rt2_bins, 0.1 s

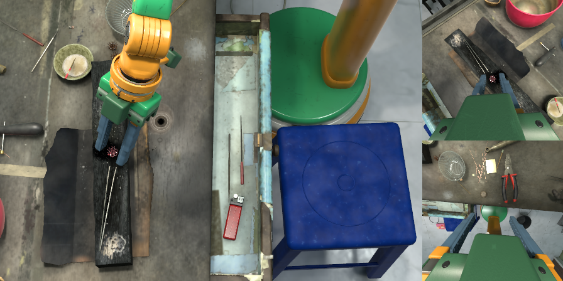R 274 50 183, 0 0 -100, 0 -100 0, 80. L 406 457 54, 29 40 -87, 83 -56 2, 30. Camera 260 739 947, -1 -32 -95, -100 -2 1

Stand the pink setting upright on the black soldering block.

0 128 128 128 128 128 128 0 128 128 128 128 128 128 159
